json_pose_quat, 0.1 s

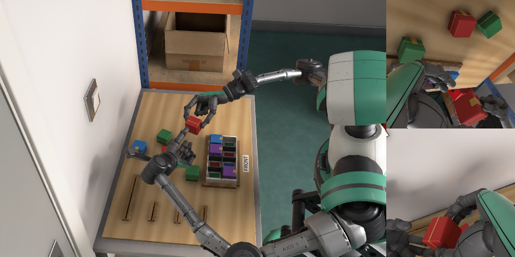R 537 -94 185, 24 84 -49, 96 -26 1, 40, tips 15 18 124, 23 73 125, 7 73 125, -10 42 56, -22 42 51. L 550 -25 170, -26 -95 16, 2 16 99, 60, tips 15 -9 125, 24 -84 126, 7 -84 126, -10 -40 66, -22 -40 59. Base. Camera 345 778 1016, 16 -70 -70, -97 -23 1
{"right": {"position": [0.537, -0.094, 0.185], "rotation": [0.301, -0.686, -0.526, -0.403], "gripper": 0.040, "thumb": [0.015, 0.018, 0.124], "index": [0.023, 0.073, 0.125], "middle": [0.007, 0.073, 0.125], "ring": [-0.010, 0.042, 0.056], "little": [-0.022, 0.042, 0.051]}, "left": {"position": [0.550, -0.025, 0.170], "rotation": [0.755, 0.642, -0.094, -0.090], "gripper": 0.060, "thumb": [0.015, -0.009, 0.125], "index": [0.024, -0.084, 0.126], "middle": [0.007, -0.084, 0.126], "ring": [-0.010, -0.040, 0.066], "little": [-0.022, -0.040, 0.059]}, "base": [0.000, 0.000, 0.000]}

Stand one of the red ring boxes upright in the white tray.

{"right": {"gripper": 0.025, "thumb": [0.016, 0.030, 0.123], "index": [0.023, 0.066, 0.124], "middle": [0.006, 0.068, 0.123], "ring": [-0.010, 0.042, 0.057], "little": [-0.021, 0.042, 0.051]}, "left": {"position": [0.549, -0.036, 0.170], "rotation": [0.758, 0.640, -0.090, -0.094], "gripper": 0.055, "thumb": [0.015, -0.013, 0.125], "index": [0.024, -0.080, 0.126], "middle": [0.007, -0.079, 0.125], "little": [-0.021, -0.040, 0.059]}}
